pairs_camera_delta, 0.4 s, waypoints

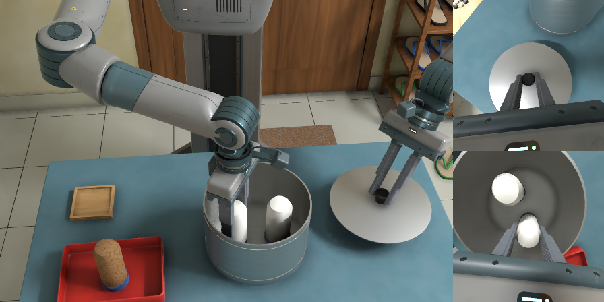R 15 136 1108, 1 71 71, -43 64 -63, 49. L 327 89 1163, -35 86 37, -70 -50 51, 29. Base. Camera 965, -2 -71 -71

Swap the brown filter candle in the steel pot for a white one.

R: position x=+0 y=+3 z=+3 rotation rx=+0.8 ry=+35.3 rz=+35.5 grip=-10 | L: position x=+0 y=+0 z=+0 rotation rx=-0.1 ry=+0.2 rz=-0.1 grip=-29 | base forward=+0 left=+0 turn_left=+0.0
